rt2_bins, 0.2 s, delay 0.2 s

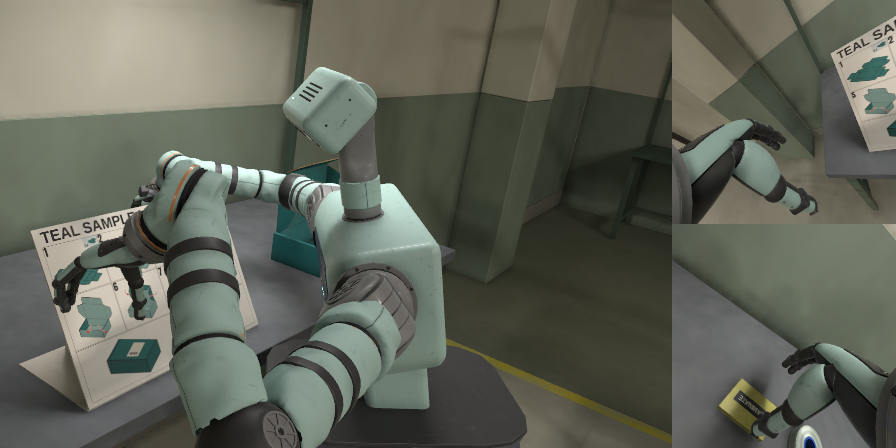R 517 -541 869, 10 8 -99, 60 -80 0, 74, tips 13 -4 104, 18 83 105, 3 82 105. L 439 220 1052, 5 -15 -99, -99 10 -6, 75, tips 13 5 104, 18 -83 106, 3 -83 106. Base. Camera 284 960 1441, -15 -93 -32, -98 12 14

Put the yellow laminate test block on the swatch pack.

0 127 133 111 128 128 130 20 128 128 128 128 128 128 128 128 128 128 128 128 128 128 128 18 128 128 128 128 128 128 128 128 128 128 128 128
